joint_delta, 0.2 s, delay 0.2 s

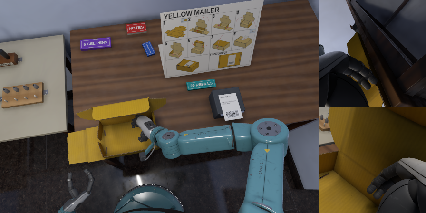R joints 69 39 -104 116 11 -50 101, 424 -45 867, 0 35 -94, 97 22 9, 40, tips 15 19 124, 21 74 125, 4 75 125. L joints -20 13 -3 67 -27 68 -64, 313 224 764, 99 3 14, -2 100 -10, 56, tips 15 -11 125, 21 -81 125, 4 -82 125. Torso joints 348. Base. Camera 209 -88 1736, 33 -7 -94, -17 -99 1

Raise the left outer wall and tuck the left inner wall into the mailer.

R589335489371847312409500t500501500i500501499 L498501499501498495502499t500500500i500500500m500500500 B500500500
